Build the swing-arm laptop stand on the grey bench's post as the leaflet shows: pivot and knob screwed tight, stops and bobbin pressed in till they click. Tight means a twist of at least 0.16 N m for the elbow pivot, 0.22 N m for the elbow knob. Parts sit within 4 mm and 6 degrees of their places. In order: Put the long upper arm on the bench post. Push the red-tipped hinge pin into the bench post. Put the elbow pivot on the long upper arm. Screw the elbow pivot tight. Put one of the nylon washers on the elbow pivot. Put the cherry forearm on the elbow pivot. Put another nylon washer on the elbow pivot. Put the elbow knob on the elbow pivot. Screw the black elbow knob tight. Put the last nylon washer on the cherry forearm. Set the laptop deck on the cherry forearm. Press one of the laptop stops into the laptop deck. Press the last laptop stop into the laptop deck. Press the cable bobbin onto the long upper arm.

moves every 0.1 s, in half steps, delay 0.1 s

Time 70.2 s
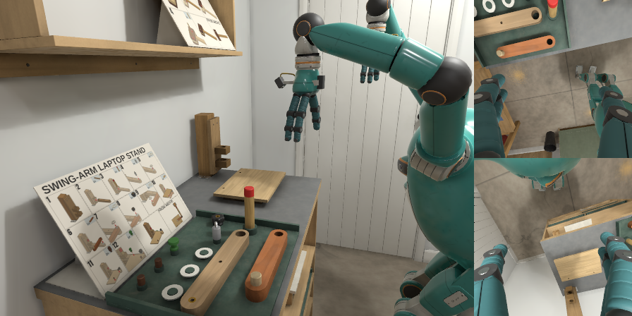C516 R621511532499600500441499419126t500425646i512574647m488574647e667490577 L543537441500600499559500581126t500575645i512426647m488426647e603509408

hold
R502492498 L502492498e492506492
R506476496502500502500e508476494 L504474498502500502500e482506482
R506462494e512460492 L504460498e482494480
R502462498e510458492 L502462498e484480486
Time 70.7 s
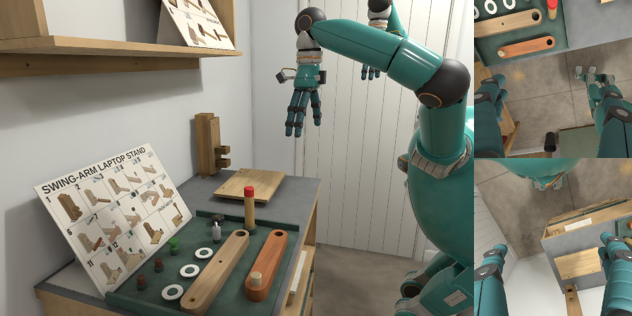C516 R622506531498600501441500419126t500425646i512574647m488574647e668485576 L544532441499600500559500581126t500575645i512426647m488426647e600509405

R496476504e504472498 L498478500e488482494
R490496508498500498500 L494498504498500498500e488494500
R492506506 L494508504e490504504
Le496504502
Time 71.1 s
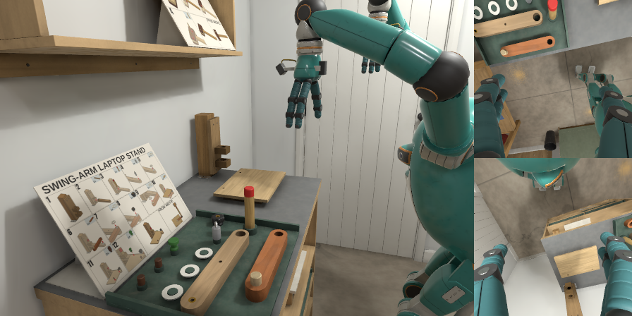C516 R621504532499600500441499419126t500425646i512574647m488574647e669482575 L544530441500600499559501581126t500575645i512426647m488426647e598506404

R502496498500500500500
hold
hold
L498502502
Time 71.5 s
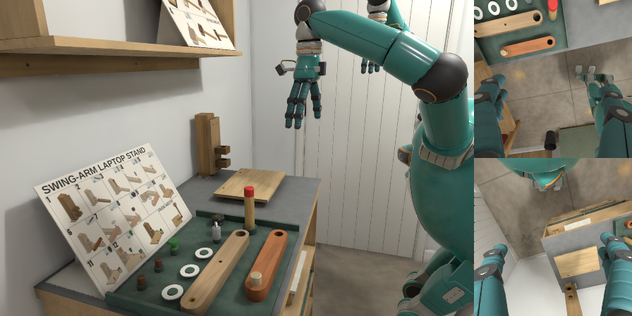C516 R621503532499600500441499419126t500425646i512574647m488574647e668482575 L543530441500600499559501581126t500575645i512426647m488426647e598507404

R500500500 L498504508504498498500
L498508516508496498500
L498514524514494498500e496508494
L498518532518490496500e496510492
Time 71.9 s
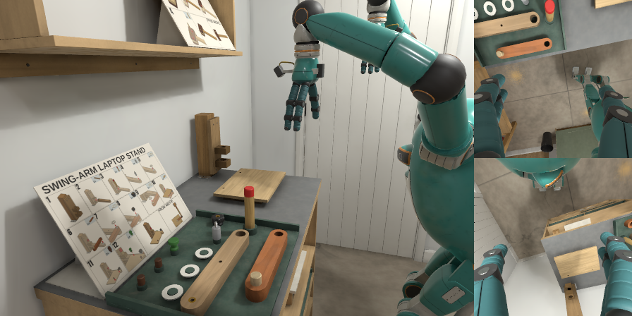C516 R621503532499600500441499419126t500425646i512574647m488574647e668482575 L543532444501600505557495582126t500575645i512426647m488426647e597508404

L499522542522488494500e496512492
L501526552526486492500e494516492
L503524562532484488500e492520490
L507522570536480483500e488522490
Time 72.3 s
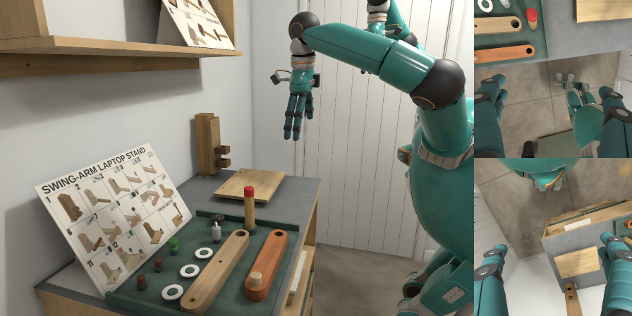C516 R621504532499600500441499419126t500425646i512574647m488574647e668482576 L543537456506597524547475585126t500575645i512426647m488426647e595511402

L509518578538476477500e488524490
L513516586542472471500e486528490
L517508594543468463500e484530492
L519500598543466455500e482532494
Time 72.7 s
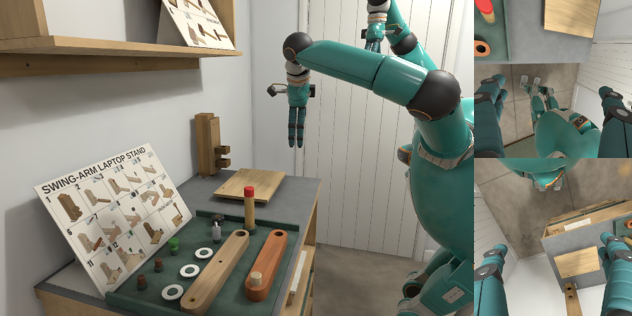C516 R621504532499600500441499419126t500425646i512574647m488574647e668482576 L546540475517582554520443580126t500575645i512426647m488426647e592516400

L519490598543464445500e480534494
L521480600545462435500e480534496
L519474598543462423500e480534498
L513468596539462413500
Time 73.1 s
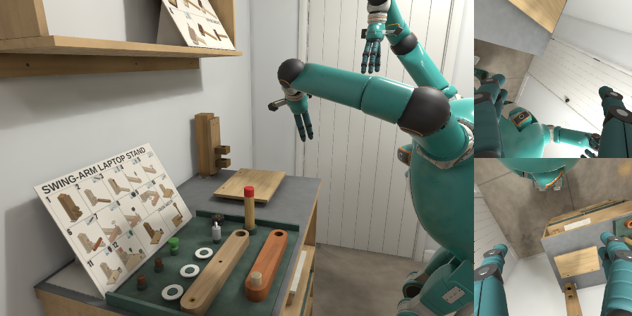C516 R621504532499600500441500419126t500425646i512574647m488574647e668482576 L551536497529548583466424556126t500575645i512426647m488426647e588524400

L503464590533462404500
L495468584528464392500e474536508
L487476578522468382500e476530512
L481488576516470372500e472532518
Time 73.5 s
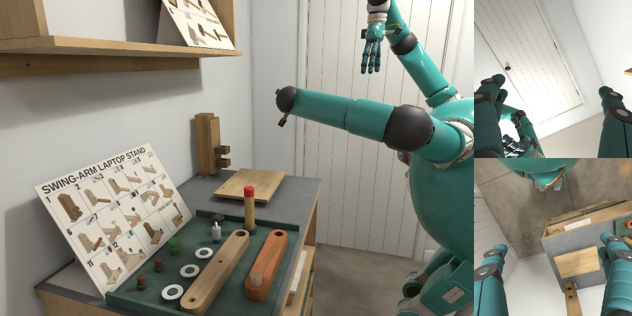C516 R621503531499600500441500419126t500425646i512574647m488574647e668482576 L551529514526511596413459528126t500575645i512426647m488426647e583531401

L475510574510474364500e470532522
L473530572504478362500e470532524
L477554572496480362500e470532528
L481572570490480372500e468530532
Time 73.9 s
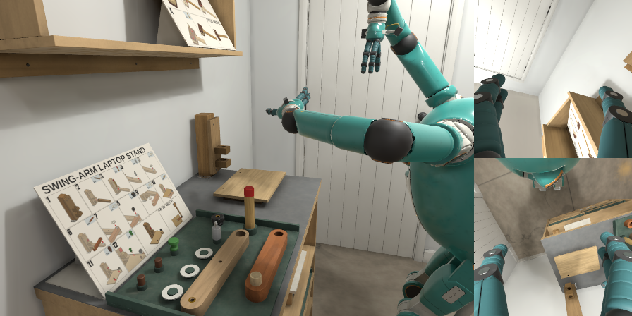C516 R621503531499600500441500419126t500425646i512574647m488574647e668482575 L544532530504488599416554510126t500575645i512426647m488426647e577538406

L487578566484478392500e470526534
L491580560479478416500
L491564552473478444500
L491552544470480468500e475508546
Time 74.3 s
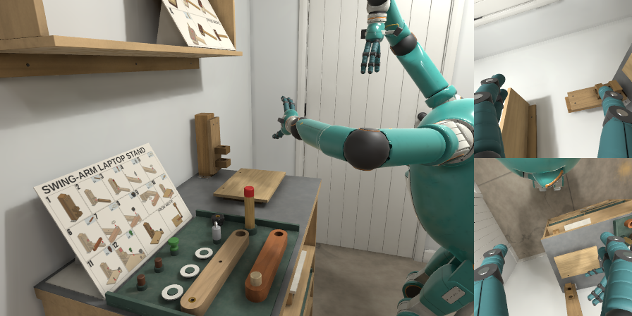C516 R621503532499600500441500419126t500425646i512574647m488574647e668482575 L540551545482508598480597488126t500575645i512426647m488426647e568544416

L497544540466484482500e475510550
L504544534460488489500e477504548
L516546528458494493500e479502552
L528540522458500495500e481500554
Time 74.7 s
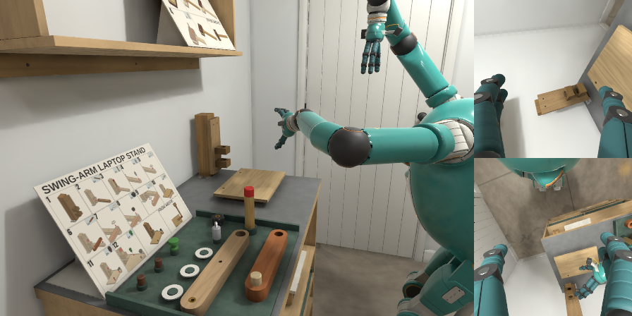C516 R621504532499600500441500419126t500425646i512574647m488574647e668482576 L540560552476534591492593464126t500575645i512426647m488426647e564546424

L538540515456504495500e483496554
L548538507454510497500e485492554
L554532499454514499500e489488554
L558530493454516499500e491488554
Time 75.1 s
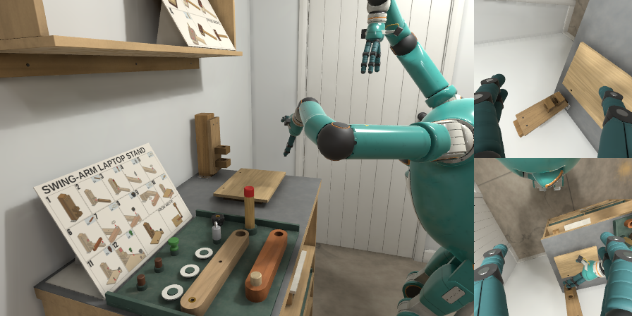C516 R621504532499600500441500419126t500425646i512574647m488574647e668482575 L551571554483566573491573433126t500575645i512426647m488426647e560545438

L560522487456520499500e493486552
L560520479456522499500e495486552
L558512475458522501500e497486550
L556506471460524501500e499484546
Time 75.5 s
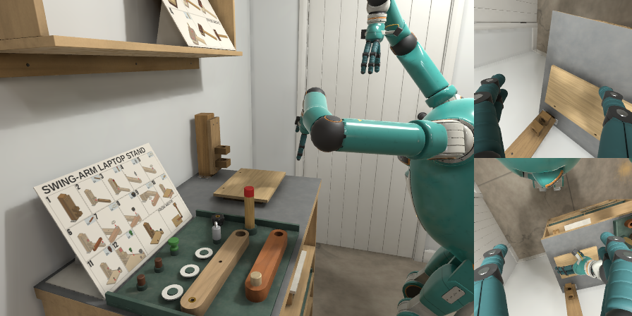C516 R621503532499600500441500419126t500425646i512574647m488574647e668482575 L565575550493586551479548415126t500575645i512426647m488426647e559541449

L550504469462524501500e499488542
L544498467464524503500
L540494467466522502500
L536492467470522502500
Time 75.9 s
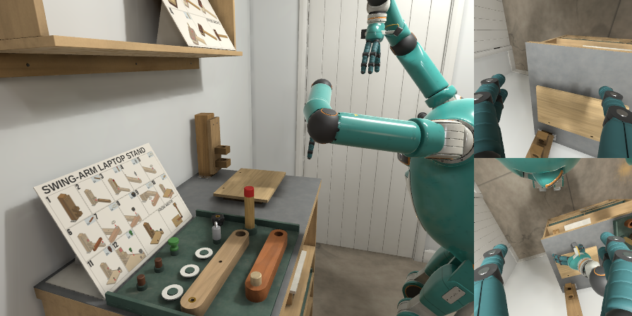C516 R621503532499600500441500419126t500425646i512574647m488574647e668482575 L574575543499596529464527411126t500575645i512426647m488426647e559539456

L530490470474520502500
L526490474476518502500e504490530
L520490478478516500500e502498526
L516492480482514500500
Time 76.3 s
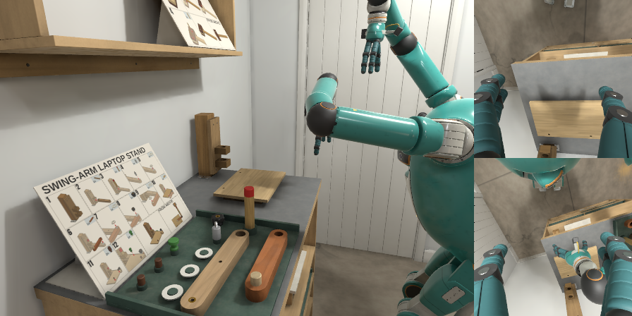C516 R621503531499600500441500419126t500425646i512574647m488574647e668482575 L581573536500599510451509414126t500575645i512426647m488426647e560536462

L512492484486510502500
L510492488490508502500
L506496492494506500500
hold
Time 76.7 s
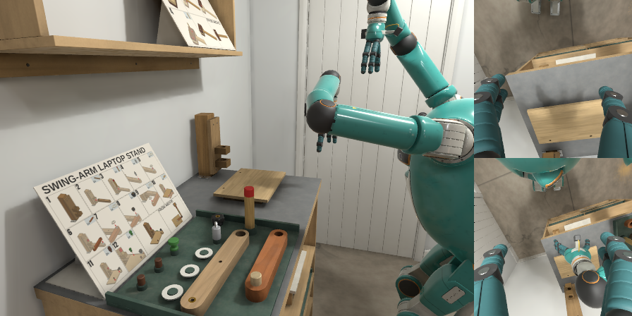C516 R621503532499600500441499419126t500425646i512574647m488574647e668482575 L583571533500600500444500417126t500575645i512426647m488426647e560534466

hold
L500500500
B506503503
B517510508
B529518515
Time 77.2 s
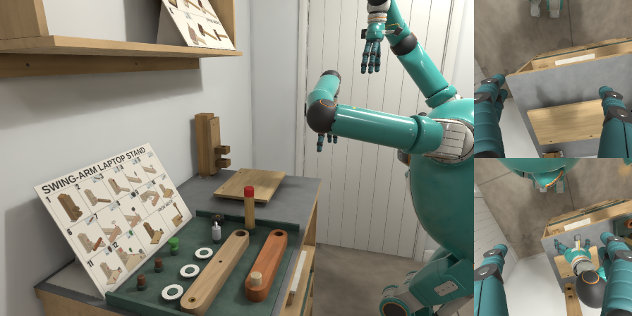C516 R620503531499600500442499419126t500425646i512574647m488574647e664482576 L582571532500600500444500417126t500575645i512426647m488426647e557534465

B539524520
B546528523
B550530525
B549530525
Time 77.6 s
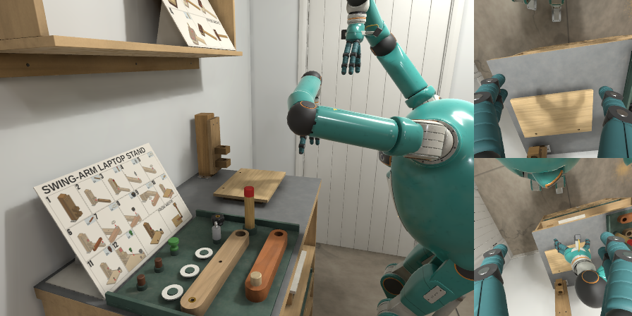C516 R599504529499600500446499416126t500425646i512574647m488574647e644482576 L562572528500600500448500414126t500575645i512426647m488426647e543534460

B545528524
B538524520
B528517514
B516510508
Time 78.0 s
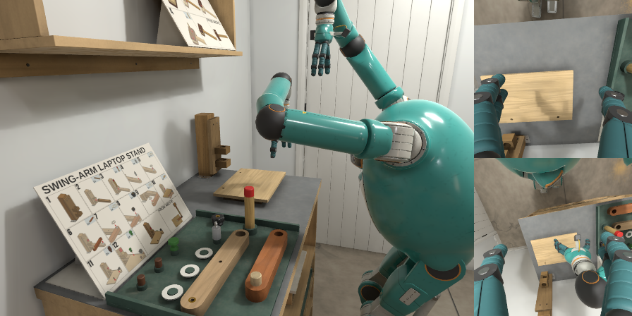C516 R572504524500600500452500412126t500425646i512574647m488574647e615482574 L535572520501600500455501411126t500575645i512426647m488426647e522534451

hold
hold
hold
hold
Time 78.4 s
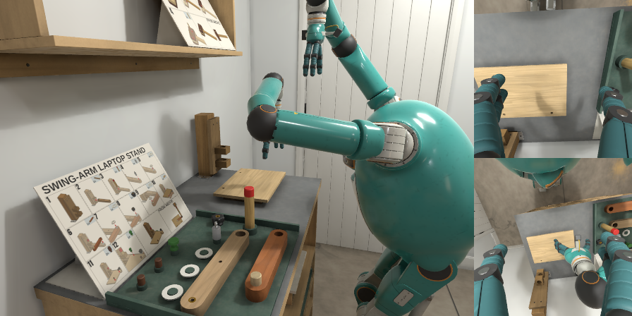C516 R569503523499600500453499412126t500425646i512574647m488574647e609482573 L532571519500600500456500410126t500575645i512426647m488426647e518534449

hold
hold
hold
hold
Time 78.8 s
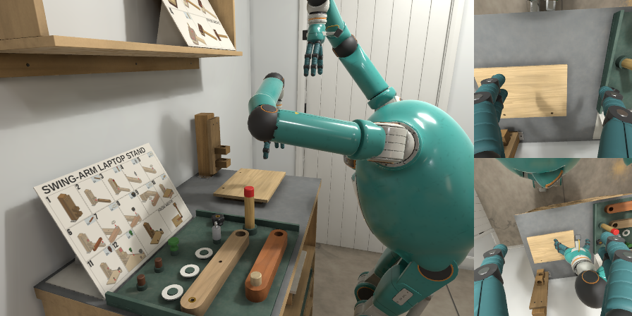C516 R568504523499600500453499412126t500425646i512574647m488574647e609482573 L531572519500600500456500410126t500575645i512426647m488426647e518534449

E494500
E473501
E442502
E414504
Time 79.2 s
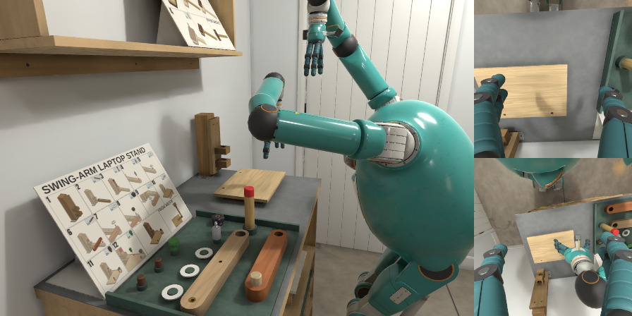C516 R568503523499600500453499412126t500425646i512574647m488574647e609482573 L531572519500600500456500410126t500575645i512426647m488426647e518534449

E402504
E412504
E441503
hold
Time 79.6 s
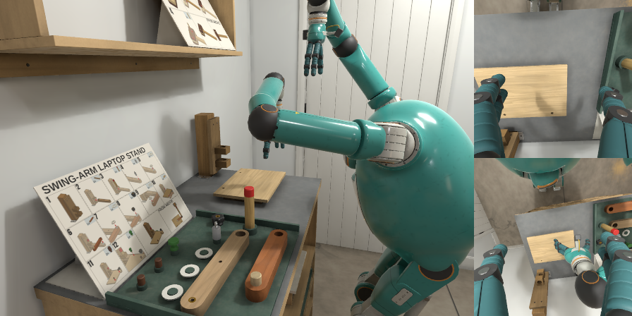C516 R568503523499600500453499412126t500425646i512574647m488574647e609482573 L531572519500600500456500410126t500575645i512426647m488426647e518534449

hold
hold
hold
hold
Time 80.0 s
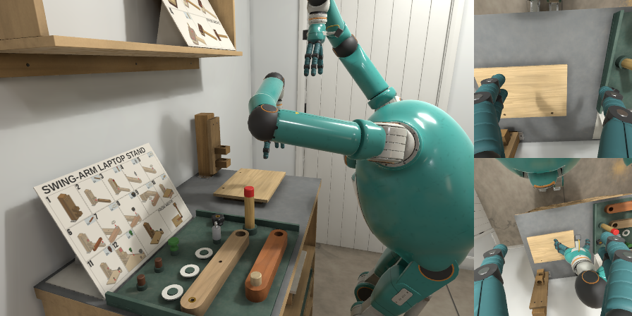C516 R568503523499600500453499412126t500425646i512574647m488574647e609482573 L531572519500600500456500410126t500575645i512426647m488426647e518534449

hold
R497508508499504498500t500503500i500497500m500497500 L500502500t500497500i500503500m500503500
R490520519498510496500t500512500i500489500m500489500 L500504500t500488500i500512500m500512500e502490495
R483538537496520495500i500488500m500488500 L502506499t500488500i500512500m500512500e504484494
R476554553495530493500t500506500i500499500m500499500 L503506501t500494500i500501500m500501500e502490495
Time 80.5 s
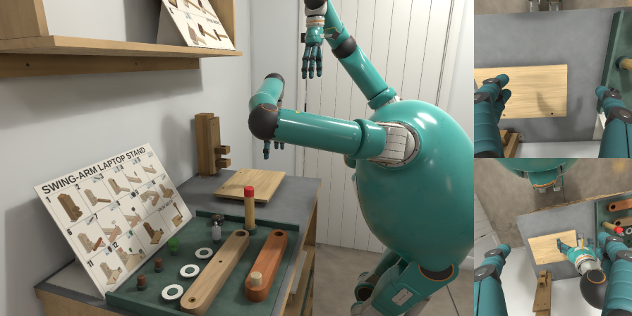C516 R566508527501600498446499416112t500435646i512564647m488564647e608484578 L531572518500600500456500410111t500565646i512436647m488437647e518532448

R471566566494536491500t500506502i500496501m500496501 L503512501t500494501i500504501m500504501e500498496
R467572572494538491500t500498500i500497500m500497500 L504516500t500502500i500503500m500503500
R467572572493538492500t500500499i500497499m500497499 L506516500t500500499i500503499m500503499
R468572571491540493500t500501498i500498499m500498499 L506520500t500499500i500499500m500499500
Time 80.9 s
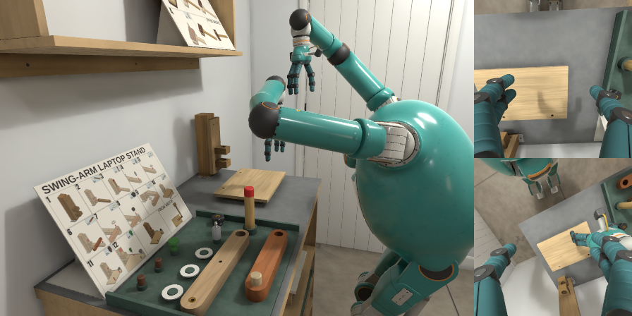C516 R559523542507599492425500434107t500436646i512561647m488561647e608492592 L532575518500600500456500410107t500563646i512439647m488439647e518533448

R468572571491540495500t500512501i500493501m500493501e510536556 L506524500t500486501i500509501m500509501
R468574571491540495500t500502500i500499500m500499500e513536553 L508526499t500498500i500501500m500501500
R468572571491538495500t500506501i500494501m500494501e511538549 L508528499t500495500i500505500m500505500
R468572571490538496500t500496499i500503499m500503499e512540547 L508530499t500506499i500497499m500497499
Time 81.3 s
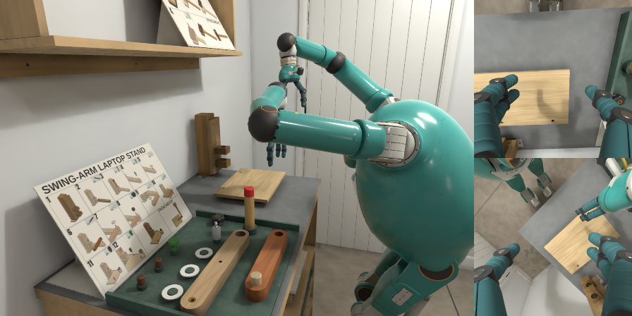C516 R553537555508598484410500456098t500443646i512557647m488557647e609498601 L534580518500600500456500410097t500557647i512443648m488443648e518535448

R467574574490540497500t500496499 L511532500
R469574573490540497500 L511532500t500504499
R470570570488540498500 L508528499
R468574571489540500500 L508528499
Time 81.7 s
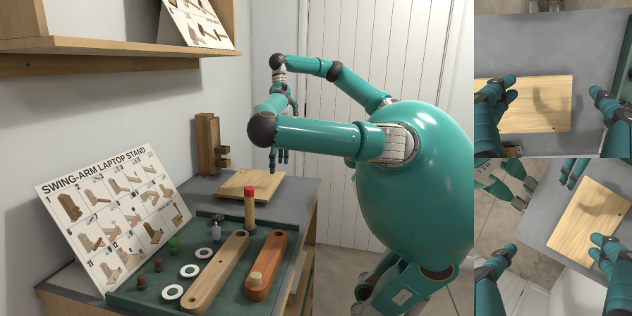C516 R545555573503596473401500489104t500439645i512560647m488560647e612510613 L536588518500600500456500410103t500561646i512441647m488441647e517539448

R468574571489538500500e515540533 L506524500
R468574571490538502500e513534527 L506522500
R470574570490540502500 L504518500
R470574570490540502500 L504516500
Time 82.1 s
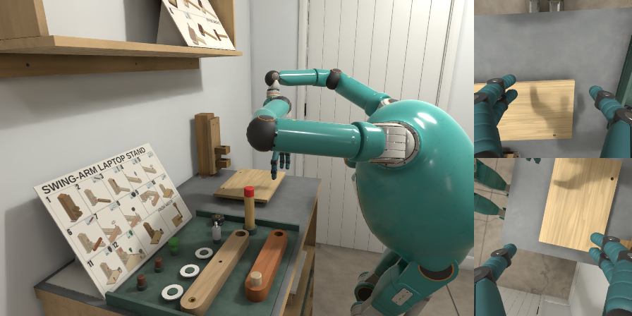C516 R538571588494594465402500519104t500439645i512560647m488560647e615519619 L537593518500600500456500410103t500561645i512441647m488441647e517541448

R472568565491536504500 L504512500
R476558557491532506500 L504508498
R482542542494524502500 L502506499
R490526523496514502500 L502504499
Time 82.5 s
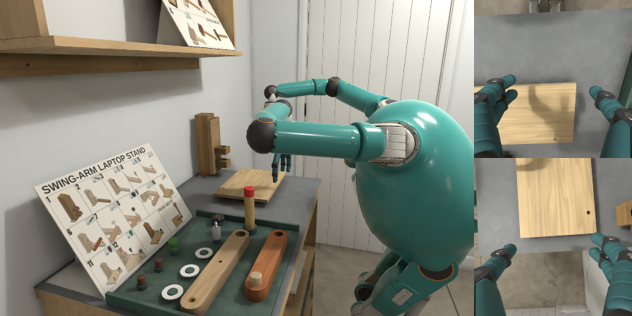C516 R533583600484591462408500540104t500439645i512560647m488560647e616526623 L538595518500600500456500410103t500561645i512441647m488441647e517542448

R494512511 L500502500
R499504503501502502500
L500500500
hold
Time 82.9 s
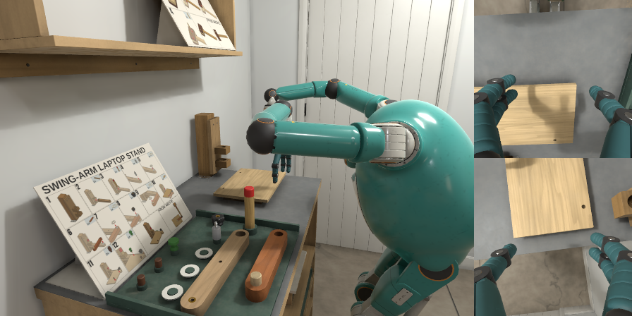C516 R532586602481591462410500544104t500439645i512560647m488560647e616528624 L538595518500600500456500410103t500561645i512441647m488441647e517543448

R500502500
R500510500504500498500
R501526502507500495500e493496494
R500550500514500492500
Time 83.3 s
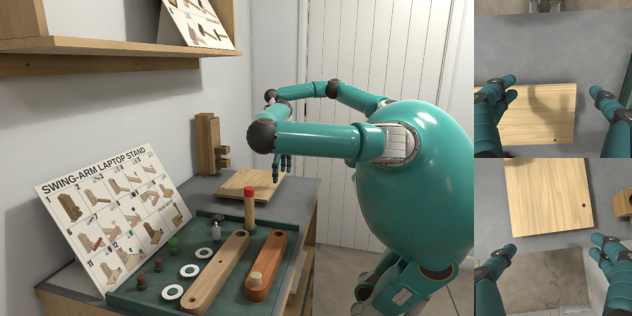C516 R532587602482591464410500544104t500439645i512560647m488560647e616528624 L538595518500600500456500410103t500561645i512441647m488441647e517543448

R500572500520500490500
R500582500521502489500
R500584500521502489500
R500572500515500494500e474516489
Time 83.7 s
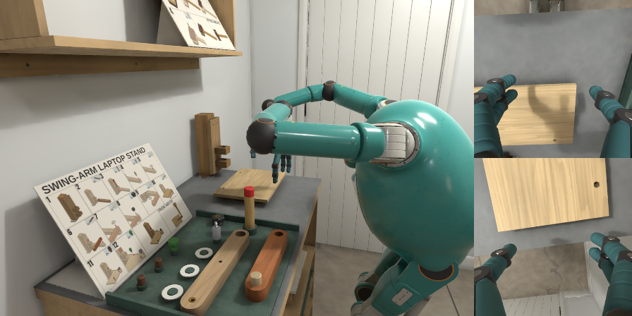C516 R532605602490597479411501545104t500439645i512560647m488560647e610531621 L538595518500600500456500410103t500561645i512441647m488441647e517543448

R498560496e482514492
R495538487e487514494
R490522476500500500500
R488512466
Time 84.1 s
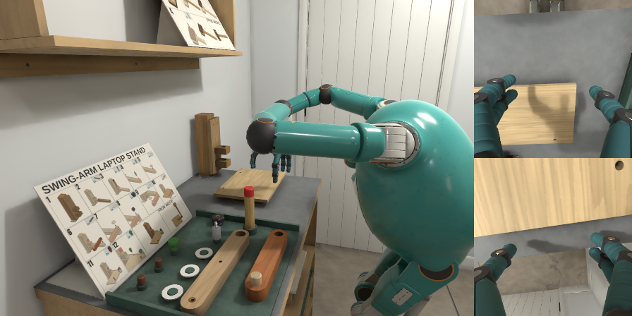C516 R531615600491598481411500545104t500439645i512560647m488560647e606534619 L538595518500600500456500410103t500561645i512441647m488441647e517543448

R485506463
R481500454
R476498441
R474498435e466494470
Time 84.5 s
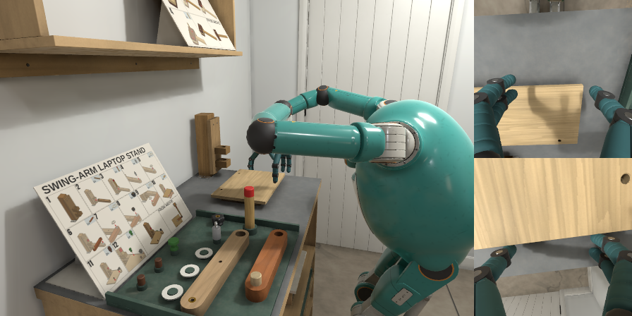C516 R527616590491598482411500545104t500439645i512560646m488560647e601535615 L538595518500600500456500410103t500561645i512441647m488441647e517543448

R473498433
R474498437500498500500
R476498441
R480498452
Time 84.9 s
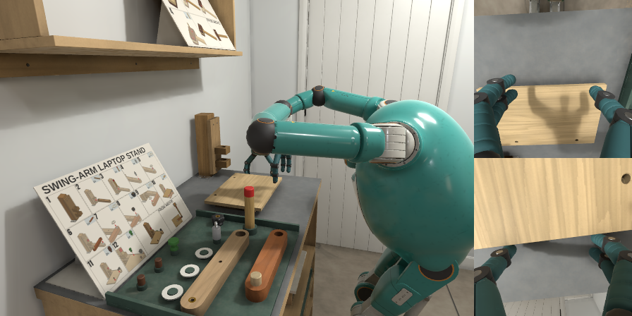C516 R522616577492598482410501544104t500439645i512560646m488560647e594535609 L538595518500600500456500410103t500561645i512441647m488441647e517543448

R488498464
R492498480
hold
hold
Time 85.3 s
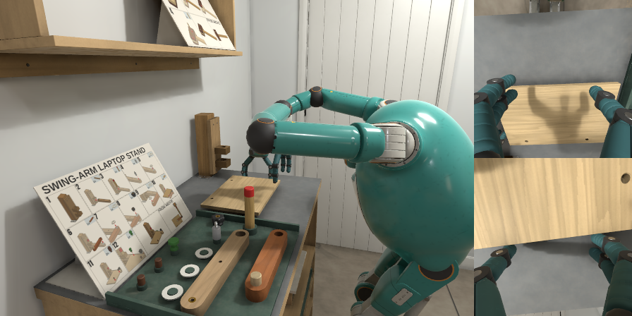C516 R520616573492598482410500544104t500439645i512560646m488560647e591535606 L538595518500600500456500410103t500561645i512441647m488441647e517543448

Ri500499500
L500502500
R501494502i500499501 L499512498
R502488504t500501500 L499528498
R502480506 L497552499
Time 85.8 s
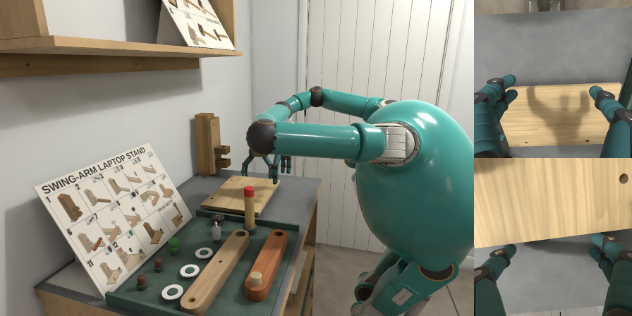C516 R520615573491598481410500544104t500439645i512560647m488560647e592535606 L538597518500600500456500410103t500561645i512441647m488441647e517543448

R504472509e510478503 L495572498
R505464511t500499500i500500499 L495572498
R507458512498500501500 L496562500
R512460508494502502500 L491550504
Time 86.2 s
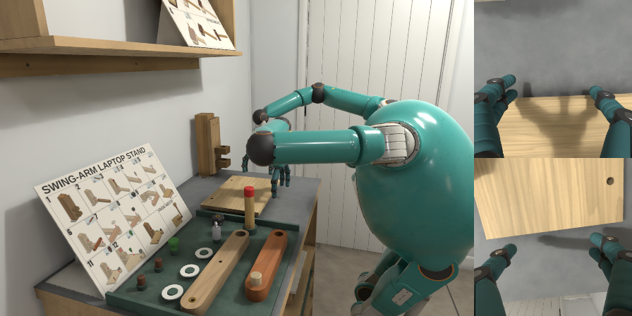C516 R521607575491598481410500544104t500439645i512559647m488560647e595530608 L537613517500600500456500410103t500561645i512441647m488441647e516553447

R516462507490504506500i500501500 L481536508e499512503
R519462505484506509500 L472520511
R523464504480506510500 L465506514
R525464503480506510500 L454500519
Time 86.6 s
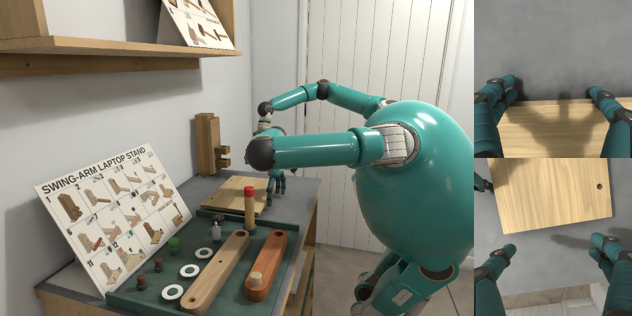C516 R525598576484594471412500547105t500438645i512560647m488560647e603527615 L531618520500600500456500410104t500561645i512441647m488441647e516555448

R525466503480506510500t500501500e550490532 L443500523
R522466502480506510500 L436500524
R522464502479506511500 L434498524
R524466501479508511500 L437498526
